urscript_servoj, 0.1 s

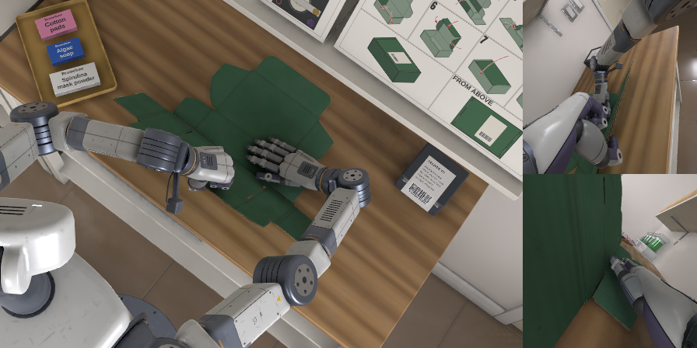R joints 55 12 -51 20 109 -81 -111, 604 -114 814, -5 36 -93, -12 92 36, 29, tips 54 104 75, 27 143 97, 5 153 102, -18 145 97, -40 123 86. L joints 44 18 -57 119 35 -88 27, 440 -43 1002, 0 1 -100, -70 72 1, 5, tips 18 -23 106, 21 -42 63, 6 -44 74, -10 -40 66, -21 -39 59. Torso joints 776. Base. Camera 64 -320 2385, 31 15 -94, 60 -80 7
servoj([0.9517, 0.2148, -0.8820, 0.3490, 1.9110, -1.4176, -1.9459]) # right
rq_move(178) # right
set_thumb([0.054, 0.104, 0.075]) # right
set_index([0.027, 0.143, 0.097]) # right
set_middle([0.005, 0.153, 0.102]) # right
set_ring([-0.018, 0.145, 0.097]) # right
set_little([-0.040, 0.123, 0.086]) # right
servoj([0.7595, 0.3117, -0.9882, 2.0798, 0.6180, -1.5396, 0.4739]) # left
rq_move(242) # left
set_thumb([0.018, -0.023, 0.106]) # left
set_index([0.021, -0.042, 0.063]) # left
set_middle([0.006, -0.044, 0.074]) # left
set_ring([-0.010, -0.040, 0.066]) # left
set_little([-0.021, -0.039, 0.059]) # left
set_torso([0.776])
set_base([0.000, 0.000, 0.0000])

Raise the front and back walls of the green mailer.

servoj([0.9523, 0.2113, -0.8928, 0.3432, 1.8958, -1.4024, -1.9445]) # right
rq_move(182) # right
set_thumb([0.061, 0.101, 0.075]) # right
set_index([0.026, 0.141, 0.099]) # right
set_middle([0.003, 0.146, 0.109]) # right
set_ring([-0.018, 0.145, 0.098]) # right
set_little([-0.040, 0.124, 0.085]) # right
servoj([0.6317, 0.3690, -1.0429, 2.1788, 0.4500, -1.4397, 0.5317]) # left
rq_move(244) # left
set_thumb([0.017, -0.024, 0.107]) # left
set_little([-0.021, -0.039, 0.060]) # left
set_base([0.000, 0.000, 0.0001])
